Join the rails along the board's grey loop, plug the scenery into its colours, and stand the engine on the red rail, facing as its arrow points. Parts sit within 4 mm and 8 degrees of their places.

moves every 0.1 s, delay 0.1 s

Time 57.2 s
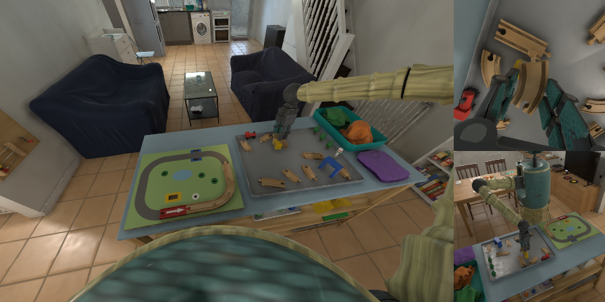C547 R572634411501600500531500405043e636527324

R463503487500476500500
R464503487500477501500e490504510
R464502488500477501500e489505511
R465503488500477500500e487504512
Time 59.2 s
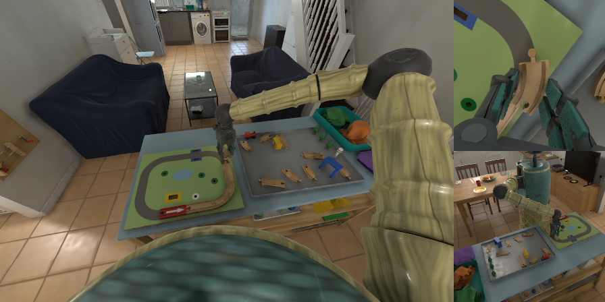C547 R496644386500600500588500547043e598534350

R496507499e497505503
hold
hold
R500500499
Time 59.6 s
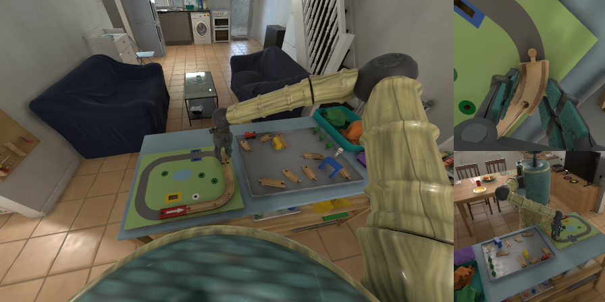C547 R494647385500600500586500552043e596537352

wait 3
R500500500
hold
hold
R500505501
R499509501
R499509500
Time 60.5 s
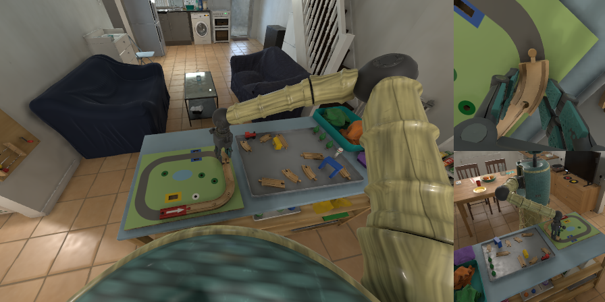C547 R494648385500600500586500552043e596537352

R499506500
R500504500
R501503500
R501505500
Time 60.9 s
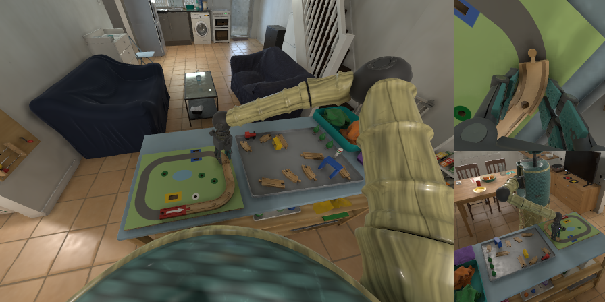C547 R494651385500600500586500552043e595538353

R500508500
R499506500
hold
hold
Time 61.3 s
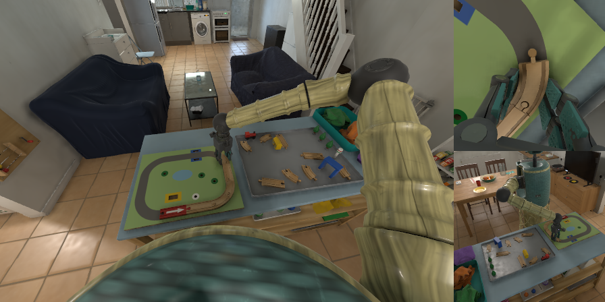C547 R494654385500600500586500552043e595539353

R500501499500500500513
hold
hold
hold
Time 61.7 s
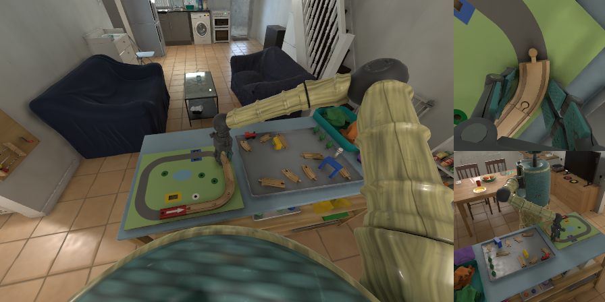C547 R494654385500600500586500552056e595540353

hold
hold
R500488500e502497498
R503476499e507489494
R518473495e520485488
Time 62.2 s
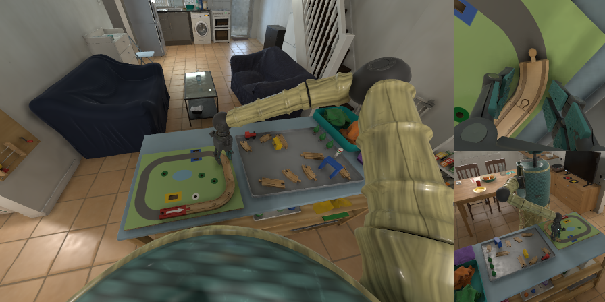C547 R494651385500600500586500552056e595539353

R534477490e535485481
R547486488500499500500e543490477
R552493487e547494474
R552498486e546497473
